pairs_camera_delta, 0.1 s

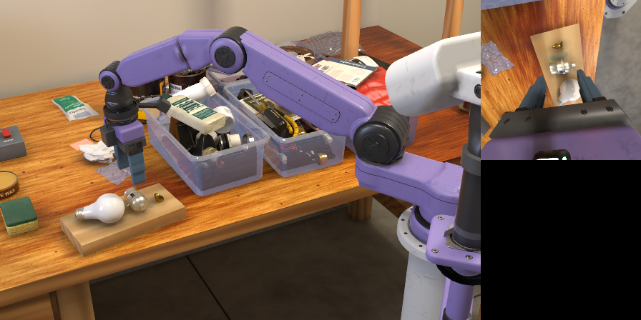R -229 20 1471, 6 84 53, 53 43 -73, 61. Camera 876, -2 -86 -50

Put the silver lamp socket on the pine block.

position x=+13 y=-31 z=-28 rotation rx=-0.2 ry=+0.2 rz=-0.3 grip=+9
